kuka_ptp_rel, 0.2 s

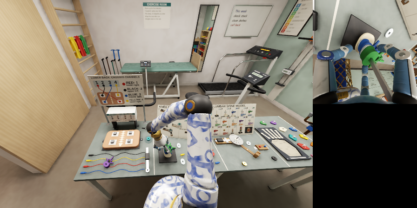R joints 19 42 41 121 -61 54 162, 428 16 123, -2 -35 -94, -10 -93 35, 69, tips 0 -42 147, 37 22 147, -37 21 147. Torso joints 575. Base. Camera 26 139 853, 78 -12 -61, -15 -99 0

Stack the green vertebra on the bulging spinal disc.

PTP_REL {A1 0.15, A2 -1.36, A3 1.08, A4 -0.22, A5 1.83, A6 0.99, A7 -1.11}
